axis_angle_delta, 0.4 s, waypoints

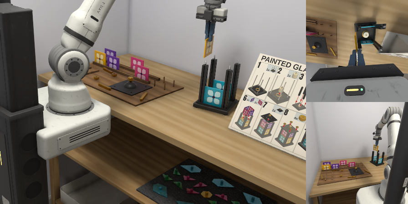R 596 -192 282, 0 0 -100, 23 -97 0, 3. Base. Camera -669 -1005 626, 70 60 -39, 67 -74 6

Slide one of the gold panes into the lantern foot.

position: 0.5 -1.2 -13.9; rotation: 0.29 -0.55 0.78 0.1; gripper: 0.0
base: 0.0 0.0 0.0
